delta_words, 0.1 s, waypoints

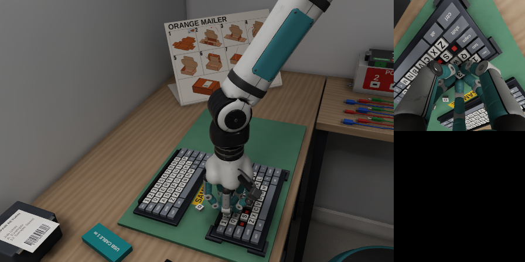R 49 578 562, 1 100 1, -87 0 49, 16, tips 0 -16 147, 16 -5 146, 9 13 147, -10 13 147, -15 -5 146. Camera 625, -2 55 83, 100 4 0

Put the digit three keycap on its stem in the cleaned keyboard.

R right 0 tipaway 0 open 2t500499500i501500500m501501500r500500501l499500500
